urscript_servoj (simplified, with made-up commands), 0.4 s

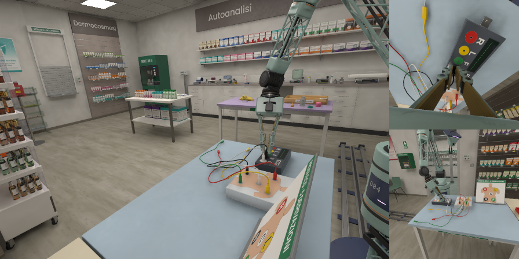R joints 27 29 131 51 35 -144, 579 -109 74, 15 42 -90, -95 32 -1, 10. Torso joints 89. Camera 849 729 451, 7 -95 -30, -100 -5 -6
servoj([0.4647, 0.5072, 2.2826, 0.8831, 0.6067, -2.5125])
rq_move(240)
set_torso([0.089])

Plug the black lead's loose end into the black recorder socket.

servoj([0.4590, 0.5197, 2.2871, 0.8956, 0.5855, -2.5242])
rq_move(255)
